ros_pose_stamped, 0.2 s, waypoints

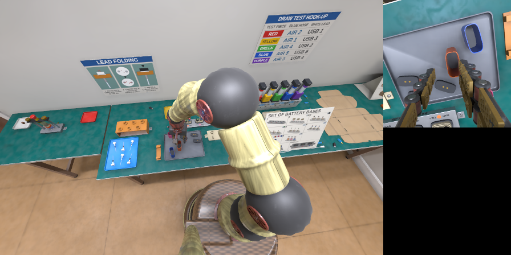R 429 268 117, 1 -1 -100, 6 100 -1, 40. Base. Camera 44 196 930, 51 0 -86, 1 -100 0
pose: {position: {x: 0.4285, y: 0.2681, z: 0.1170}, orientation: {x: 0.032, y: 0.999, z: -0.003, w: 0.005}}
gripper: {position: 0.0397}
base: {forward: 0.0000, left: 0.0000, turn_left: 0.000}

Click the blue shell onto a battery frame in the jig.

pose: {position: {x: 0.3929, y: 0.3049, z: 0.1154}, orientation: {x: -0.077, y: 0.997, z: 0.001, w: 0.000}}
base: {forward: 0.0002, left: 0.0002, turn_left: 0.000}
